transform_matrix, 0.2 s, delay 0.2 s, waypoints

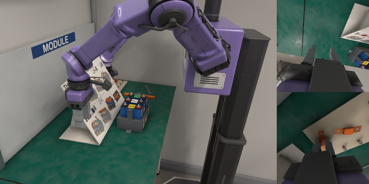R 574 -317 822, 0 0 -100, -43 -91 0, 19. L 466 337 1013, 0 0 -100, -3 -100 0, 46. Base. Camera 195 943 1435, 12 -89 -44, -99 -15 3
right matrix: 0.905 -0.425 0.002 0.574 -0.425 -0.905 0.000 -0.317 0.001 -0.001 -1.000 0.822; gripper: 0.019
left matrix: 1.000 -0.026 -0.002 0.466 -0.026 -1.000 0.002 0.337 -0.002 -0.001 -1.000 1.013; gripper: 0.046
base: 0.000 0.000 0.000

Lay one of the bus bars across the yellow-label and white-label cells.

right matrix: 0.951 -0.308 0.002 0.564 -0.308 -0.951 0.001 -0.318 0.001 -0.001 -1.000 0.842; gripper: 0.015
left matrix: 0.999 -0.036 0.000 0.467 -0.036 -0.999 0.003 0.337 0.000 -0.003 -1.000 1.012
base: 0.000 0.000 0.001
